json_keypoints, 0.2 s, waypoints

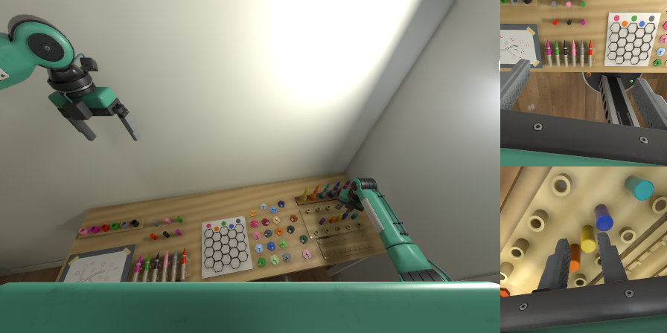R 544 -474 85, 0 0 -100, -53 -85 0, 30. L 501 365 600, 0 0 -100, 0 -100 0, 110. Base. Head 0 49. Camera 133 0 902, 65 0 -76, 0 -100 0
{"right": {"points": [543.4, -473.7, 205.0, 556.8, -452.5, 85.0, 530.5, -494.8, 84.9]}, "left": {"points": [501.7, 365.7, 719.5, 501.5, 300.5, 599.6, 501.4, 430.5, 599.4]}, "base": [0.0, 0.0, 0.000], "head": [-0.002, 0.861]}

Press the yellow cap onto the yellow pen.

{"right": {"points": [527.4, -466.4, 192.3, 542.0, -446.1, 72.3, 513.1, -486.8, 72.2]}, "left": {"points": [502.2, 365.6, 719.3, 501.8, 300.4, 599.3, 501.7, 430.4, 599.2]}, "base": [0.0, -0.1, 0.000]}
